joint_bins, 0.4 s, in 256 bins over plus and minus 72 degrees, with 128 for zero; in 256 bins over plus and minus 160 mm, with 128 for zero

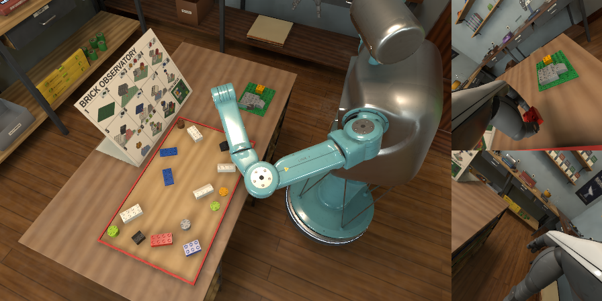R joints 126 98 -74 131 -95 91 -137, 419 -420 204, 0 0 -100, 98 -20 0, 96, tips 15 -12 123, 21 106 124, 4 106 125. L joints 88 45 -62 101 88 -70 -15, 565 142 70, 0 0 -100, -41 91 0, 15, tips 15 -26 124, 15 -67 125, 6 -45 63. Torso joints 143. Base. Camera 309 808 888, 20 -51 -83, -93 -37 1

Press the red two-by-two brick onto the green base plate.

128 128 128 128 128 128 128 255 128 128 128 128 128 128 128 128 128 133 103 121 119 127 127 125 0 128 128 128 128 128 128 128 128 128 128 128 128 128
